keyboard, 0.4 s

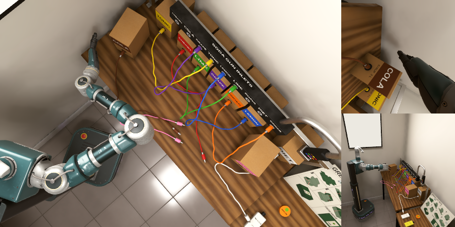R -272 1160 392, 75 34 57, -64 14 76, 23, tips 57 104 74, 25 137 105, 4 146 109, -16 138 105, -37 117 92. Base. Camera 1338, 1 100 9, 100 -1 0

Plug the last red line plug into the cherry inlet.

> x18 index -1 -13 9 middle 0 -13 7 ring 1 -14 8 little 1 -4 3
